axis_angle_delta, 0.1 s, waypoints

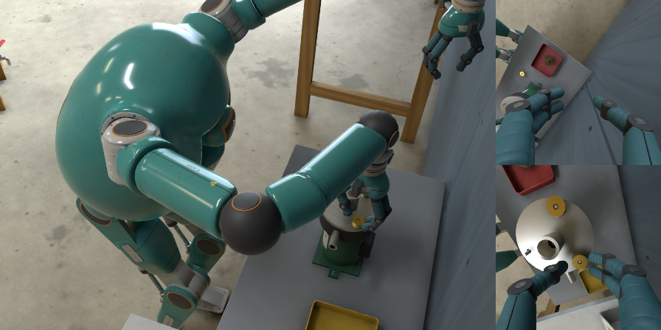R 501 -112 196, 1 -1 -100, 95 -32 2, 30, tips 0 -24 145, 12 23 147, -12 23 147. L 601 205 371, 2 2 -100, 84 54 2, 42, tips 0 30 145, 12 -29 147, -12 -29 147. Base. Camera 521 -857 1098, -22 65 -73, 94 34 1

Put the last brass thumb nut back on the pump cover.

right position: 0.0 0.1 2.0; rotation: 0.15 0.49 0.86 0.2; gripper: 3.4; thumb: 0.0 -0.2 0.0; index: 0.0 0.2 0.0; middle: 0.0 0.2 0.0
left position: 0.0 0.1 0.0; gripper: 4.2; thumb: 0.0 0.0 0.0; index: 0.0 0.0 0.0; middle: 0.0 -0.1 0.0
base: 0.0 0.0 0.0
